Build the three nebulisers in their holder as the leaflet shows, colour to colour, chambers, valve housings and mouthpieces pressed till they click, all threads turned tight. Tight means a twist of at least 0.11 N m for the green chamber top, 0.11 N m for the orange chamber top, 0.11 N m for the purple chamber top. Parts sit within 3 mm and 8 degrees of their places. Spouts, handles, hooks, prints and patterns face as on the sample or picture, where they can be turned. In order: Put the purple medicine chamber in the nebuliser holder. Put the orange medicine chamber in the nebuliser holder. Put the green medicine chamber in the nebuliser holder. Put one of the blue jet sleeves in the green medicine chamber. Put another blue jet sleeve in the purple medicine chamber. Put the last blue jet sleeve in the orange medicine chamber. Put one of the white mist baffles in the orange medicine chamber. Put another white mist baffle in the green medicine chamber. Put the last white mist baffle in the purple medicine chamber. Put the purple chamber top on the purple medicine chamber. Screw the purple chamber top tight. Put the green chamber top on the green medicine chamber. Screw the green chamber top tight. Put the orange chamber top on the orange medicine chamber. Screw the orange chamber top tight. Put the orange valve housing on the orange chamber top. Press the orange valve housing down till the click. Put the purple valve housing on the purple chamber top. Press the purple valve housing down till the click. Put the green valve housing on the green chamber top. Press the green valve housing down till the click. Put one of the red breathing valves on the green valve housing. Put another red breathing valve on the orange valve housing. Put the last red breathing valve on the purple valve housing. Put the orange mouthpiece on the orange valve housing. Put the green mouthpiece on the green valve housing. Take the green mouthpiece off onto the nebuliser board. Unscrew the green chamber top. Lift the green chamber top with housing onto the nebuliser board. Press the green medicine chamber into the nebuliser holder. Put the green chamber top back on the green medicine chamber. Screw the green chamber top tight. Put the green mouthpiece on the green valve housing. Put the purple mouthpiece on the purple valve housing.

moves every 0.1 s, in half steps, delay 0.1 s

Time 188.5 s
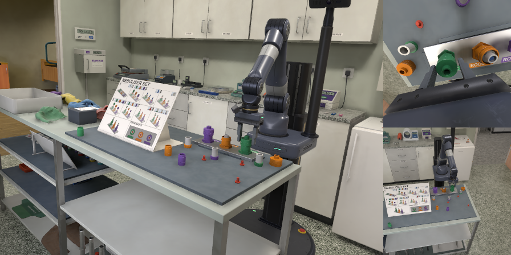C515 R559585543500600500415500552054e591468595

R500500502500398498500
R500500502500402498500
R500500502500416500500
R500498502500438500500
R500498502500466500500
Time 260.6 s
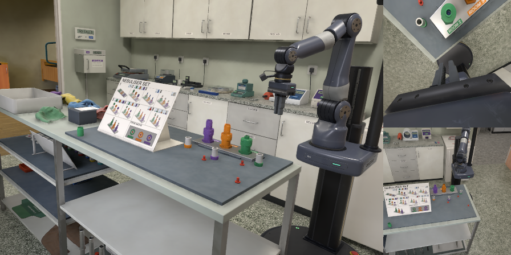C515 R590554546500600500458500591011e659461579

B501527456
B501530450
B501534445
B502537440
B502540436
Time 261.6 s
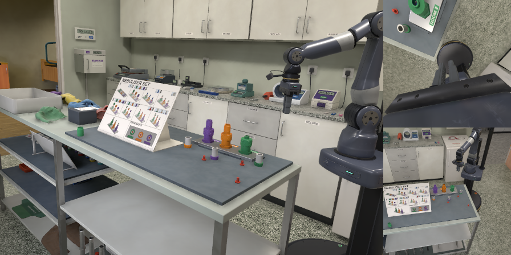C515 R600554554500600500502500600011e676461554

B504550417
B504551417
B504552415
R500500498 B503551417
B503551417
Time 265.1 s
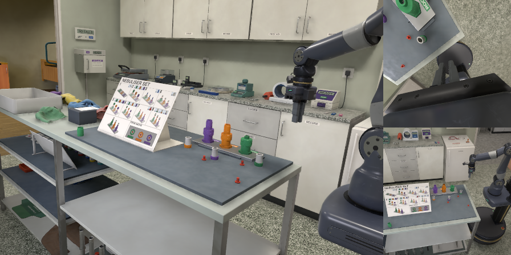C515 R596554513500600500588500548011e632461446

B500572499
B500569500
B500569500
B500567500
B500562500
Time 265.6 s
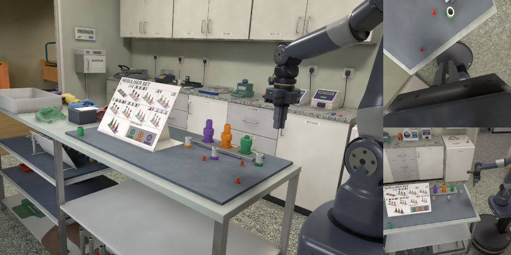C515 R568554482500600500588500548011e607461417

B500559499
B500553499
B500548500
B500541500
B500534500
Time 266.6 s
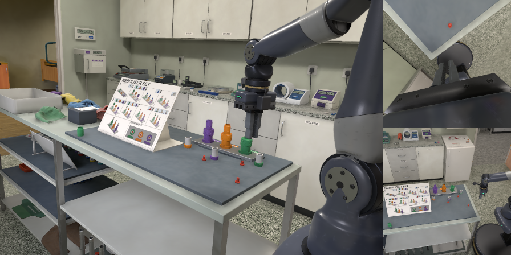C515 R542554451500600500588500548011e578461384

hold
hold
hold
B500502497
B500505492
B500509485
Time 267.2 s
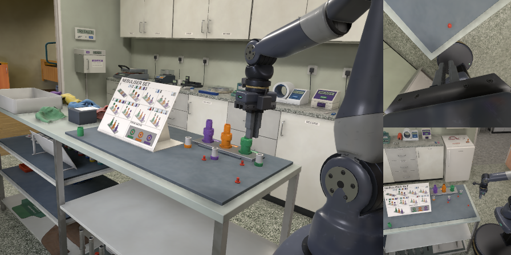C515 R542554452500600500588500547011e578461384

B501514478
B501518471
B501522465
B501526458
B502530452
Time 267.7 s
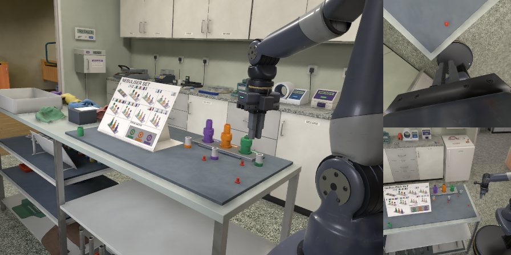C515 R544554450500600500592500539011e574461379

B503533447
B503535442
B503538437
B503542431
B504544429
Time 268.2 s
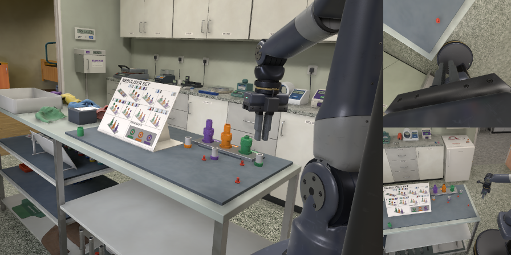C515 R548554446500600500598500519011e562461371

B504546425
B504548423
B505550418
B505551417
B505551417
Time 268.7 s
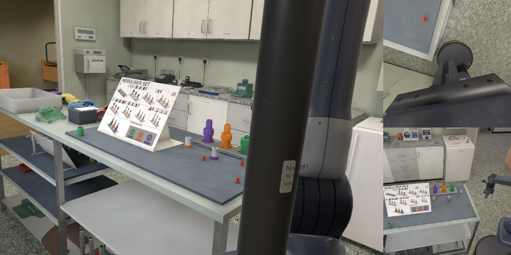C515 R551554440500600500600500494011e544461363

B505552416
B506552415
B506552415
B505550418
B504550419
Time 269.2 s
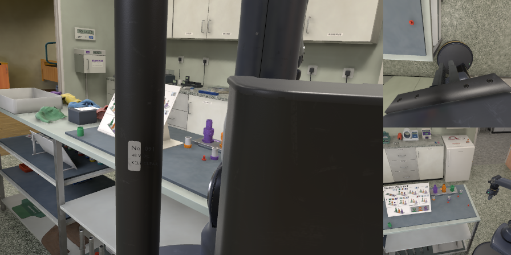C515 R553553431500600500592500460011e522461361

B504549420
B505547423
B504544428
B504542431
B503540434
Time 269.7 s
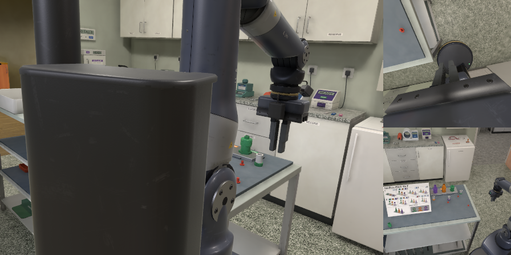C515 R552554423500600500576500435011e502461365

B503538439
B502534445
B502531449
B502528455
B502524461
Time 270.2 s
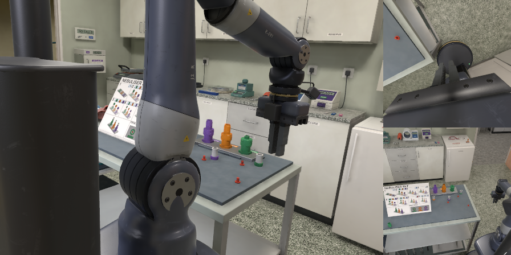C515 R550554418500600500561500421011e488461372

B501519469
B501515475
B500512481
B500508487
hold
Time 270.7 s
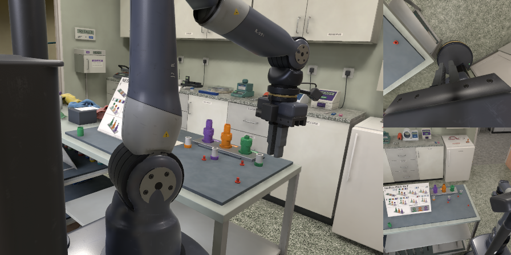C515 R548554415500600500550500413011e481461377

B500505499
B500514501
B499525500
B499536500
B498546500
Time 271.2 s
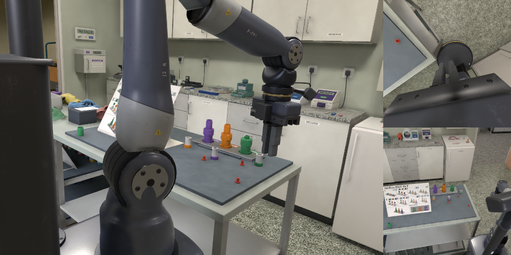C515 R544554418500600500549500413011e477461381

B498553500
B498558500
B498562500
B498566500
B498567500
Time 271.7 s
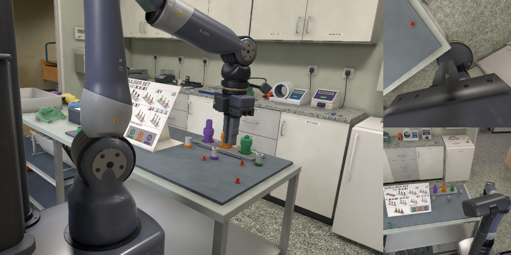C515 R521554436500600500549500413011e454461399

B498566500
B498563500
B498558500
B498552500
B498544500
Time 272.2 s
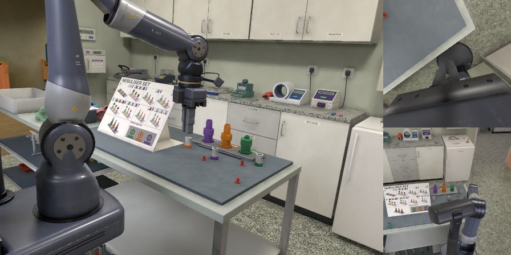C515 R496554456500600500549500413011e427461421

B499535500
B499524500
B499513500
hold
hold
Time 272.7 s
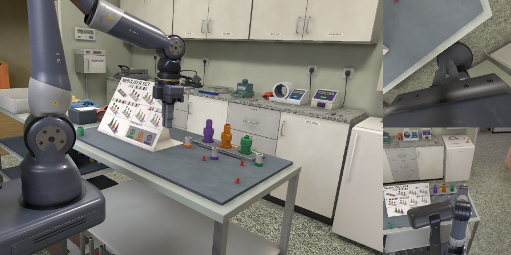C515 R480554469500600500549500413011e413461431

hold
hold
R490490510500500500534
R478482524
R456488544500498500500
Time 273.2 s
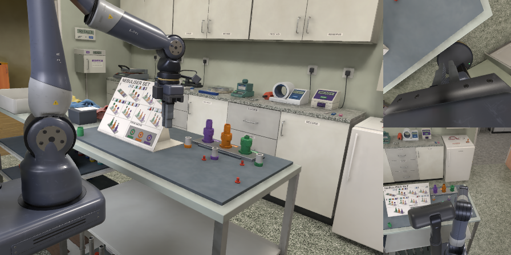C515 R480553469500600500549500413011e413461431

R438500562
R428508574500496500500
R424512580
R424516580502496502500
R424518578502494502500
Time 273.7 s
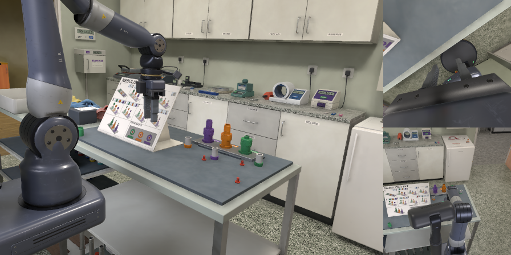C515 R466552484501600500551499414045e411461430

R424520578
R424522580500496500500
R424522580500496500500
R424520580502496502500
R424520578502496502500
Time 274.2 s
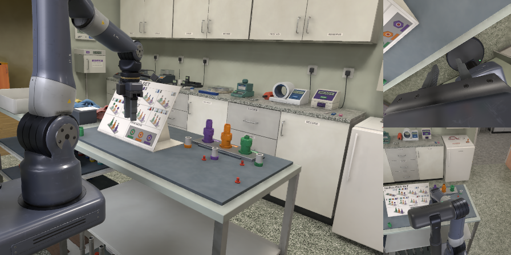C515 R443558508501600499554499416045e414461439

R424522580502494502500
R426522578
R424524578500496502500
R424524578500496500500
R426522578502496500500
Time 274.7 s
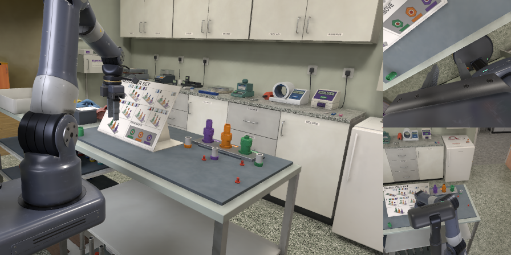C515 R422564529500600499558500418045e413465456

R426522578502496502500
R424524580502494502500
R426524578
R426524578502496500500
R426522576500496500500
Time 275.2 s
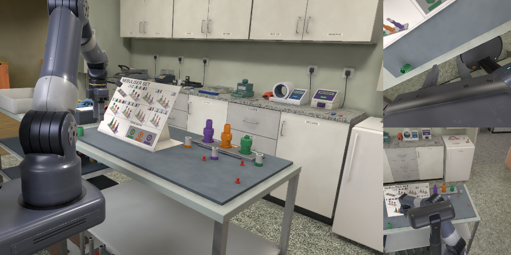C515 R402570550500600500561500421045e407473475

R424524578500496502500
R428524576502496502500
R428526576502496502500
R430526572502496500500
R436528566502496500500
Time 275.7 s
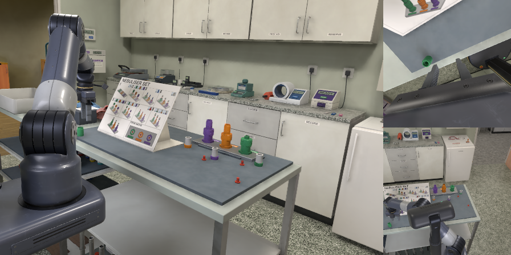C515 R382577572500600500564500423045e397489494

R454526548
R474522528
R488512510
hold
hold
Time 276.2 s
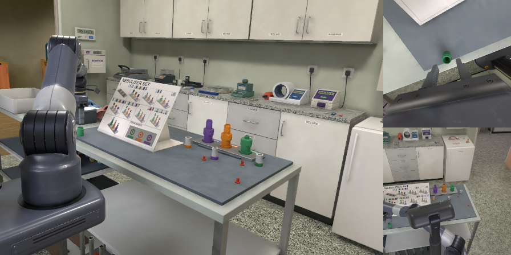C515 R370583583500600500565500424045e391503504

hold
hold
R502498498
R504498496
hold
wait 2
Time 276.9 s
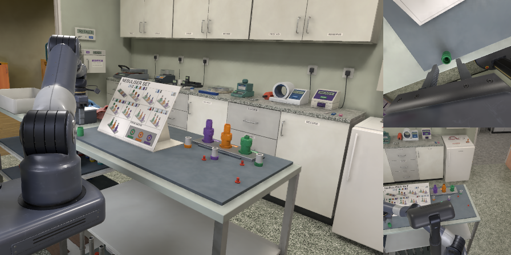C515 R371583583500600500565500424045e391502504

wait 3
R502514500
R504532502
R504542502
R502538500
R500530498
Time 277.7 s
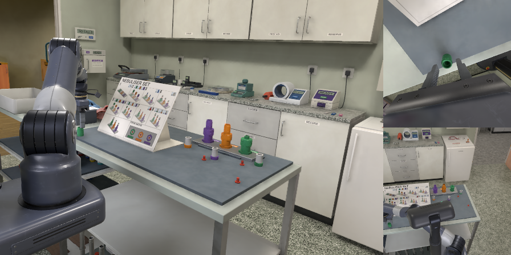C515 R371589583500600500565500424045e391505505

R500520498
hold
hold
R500498498500500500472
hold
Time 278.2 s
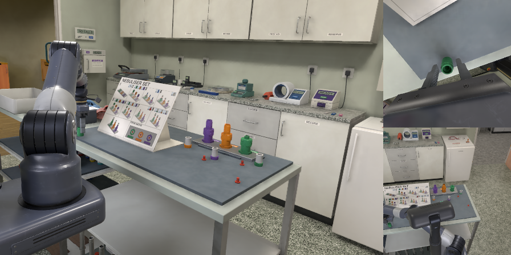C515 R371594584500600500565500424045e391507506

hold
hold
hold
hold
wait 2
R502484496
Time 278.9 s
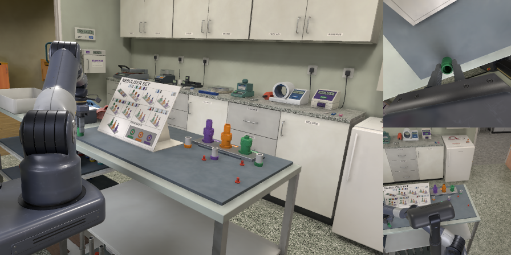C515 R371594584500600500565500424027e391507506

R502470492
R504466476
R508466454
R512456430
R513448414
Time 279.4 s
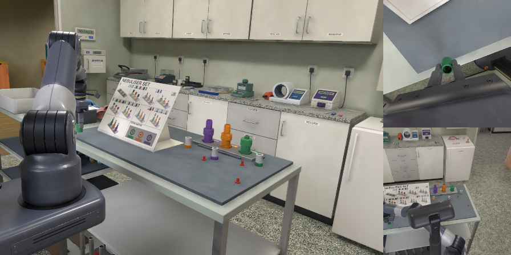C515 R373587577500600500565501424027e392499502

R515446408
R515444406498500500500
R515444406
R515444404
R517444404
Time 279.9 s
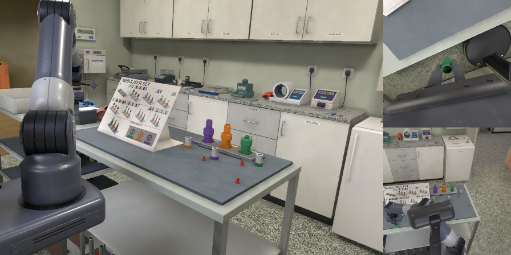C515 R376574555500600500565501424027e396478481

R515444406
R515442404
R515444406
R515448412
R516452418
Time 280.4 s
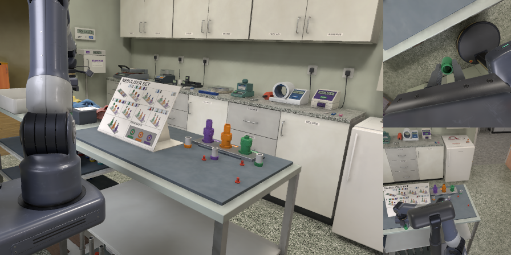C515 R381558527500600500565501424027e402465455

R512462434
R508476456
R504488480
hold
hold
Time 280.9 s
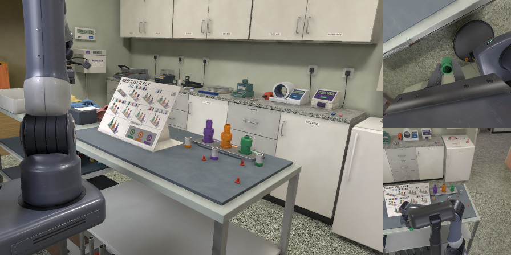C515 R383551514500600500565500424027e407461440

hold
hold
hold
B500497500
B500490500
B501479499
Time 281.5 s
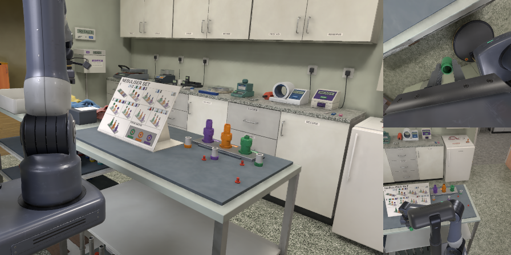C515 R383551514500600500565500424027e407461440

B502468499
B502459498
B502450498
B503443498
B503438498
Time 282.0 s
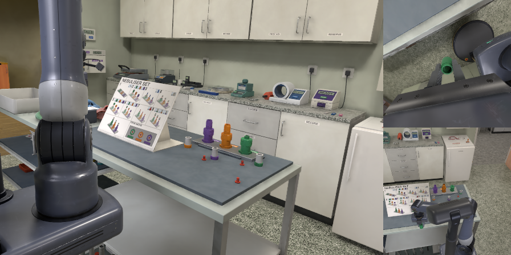C515 R398551503500600500565500424027e422461428

B503435497
B503433497
B503435498
B503436498
B502441498
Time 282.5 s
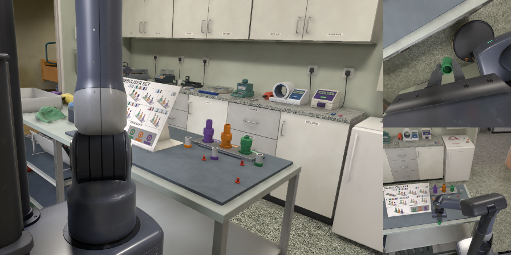C515 R430551479500600500564500423027e449461407

B502447498
B502454498
B502463498
B501473499
R498500500 B501484500
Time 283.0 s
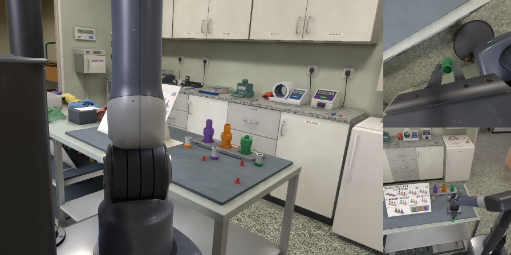C515 R449551464499600500564500423027e471461389

B500494501
B500497504
B500494510
B500489518
B500484525
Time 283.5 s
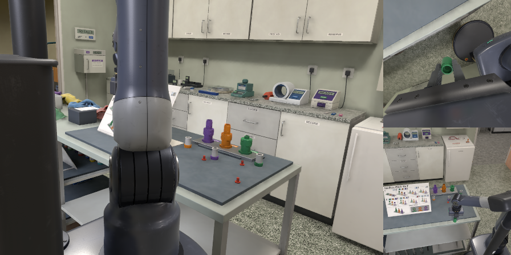C515 R451551460500600500565500424027e474461386

B500480531
B500477537
B500473544
B501470549
B501466556
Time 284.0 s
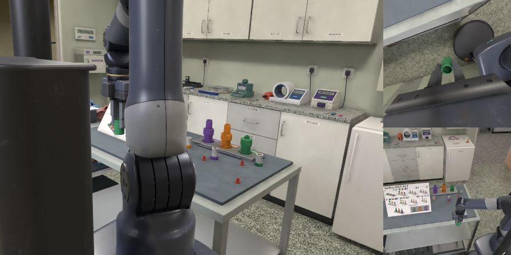C515 R448551449500600500575500434027e480461380

B501463561
B501461564
B502458568
B502456572
B502453577
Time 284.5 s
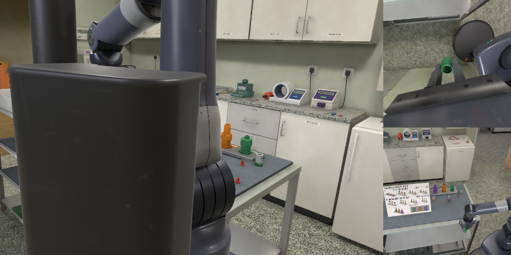C515 R445551432500600500587500452027e493461370

B502451581
B502450580
B503448584
B503448585
B503448586
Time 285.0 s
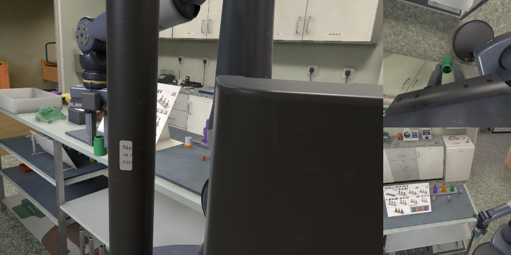C515 R449551405500600500599500483027e512461363

B502448586
B502448585
B503449584
B503450581
B502451579
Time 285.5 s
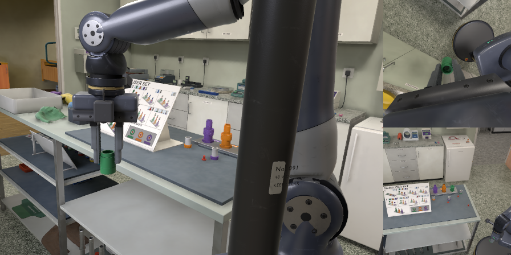C515 R460551381500600500599500515027e534461361

B502454575
B502456572
B502457570
B501461564
B501464559
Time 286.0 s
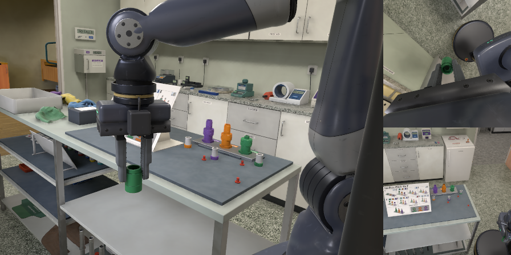C515 R476551365500600500591500541027e552461366

B501467555
B500470549
B500473543
B500477538
B500481531
